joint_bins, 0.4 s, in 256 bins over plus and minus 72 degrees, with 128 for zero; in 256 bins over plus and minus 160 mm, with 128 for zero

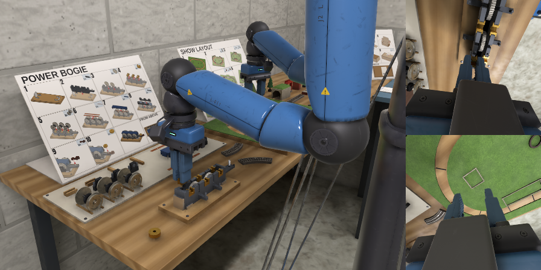R joints 39 -9 120 0 -112 1, 305 -400 117, 0 0 -100, -64 -77 0, 40. L joints -16 -14 118 0 -104 -90, 334 141 81, 0 0 -100, -96 28 0, 10. Torso joints 818. Base. Camera 33 772 460, 34 -86 -37, -93 -37 0

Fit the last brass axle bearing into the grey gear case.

128 128 128 128 128 128 108 128 128 126 128 130 128 17 128 128 128 128
